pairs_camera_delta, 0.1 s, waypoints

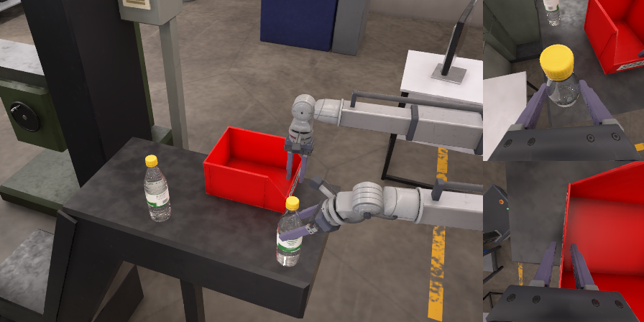R 166 50 1340, -4 84 54, -94 -22 27, 29. L 124 167 1090, -61 35 71, 48 -55 68, 64. Camera 936, 0 -78 -63

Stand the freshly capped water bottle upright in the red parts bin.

R: position x=+1 y=+0 z=-1 rotation rx=-0.1 ry=-0.3 rz=-0.6 grip=+15 | L: position x=+0 y=+0 z=-1 rotation rx=+0.2 ry=+0.6 rz=+0.4 grip=-10
